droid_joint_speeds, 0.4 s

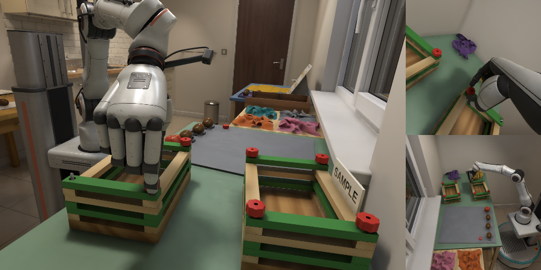R joints 44 24 76 -42 60 30, 531 -540 131, 0 0 -100, 19 -98 0, 16, tips 18 41 176, 27 92 178, 9 64 99, -14 59 88, -31 57 79. Torso joints 348. Base. Camera 689 -908 347, -18 93 -32, 98 20 4

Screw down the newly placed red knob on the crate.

[0.00, 0.00, 0.00, 0.00, 0.00, 0.00, 1.00, -0.011, 0.034, -0.002, 0.013, -0.033, -0.003, 0.000, 0.000, 0.000, 0.000, 0.000, 0.000, 0.000, 0.000, 0.000, 0.000, 0.000, 0.000, 0.000]
